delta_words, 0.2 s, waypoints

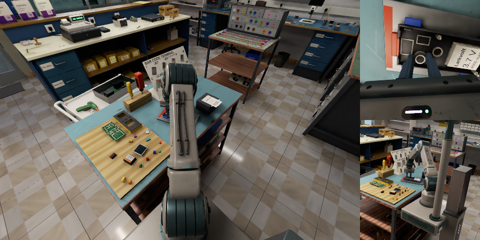R -61 669 729, 1 100 0, 99 -1 -15, 25. Base. Camera 704, 0 70 71, 100 0 0

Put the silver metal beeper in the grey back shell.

R left 2 up 13 near 1 tipaway 0 B500500500
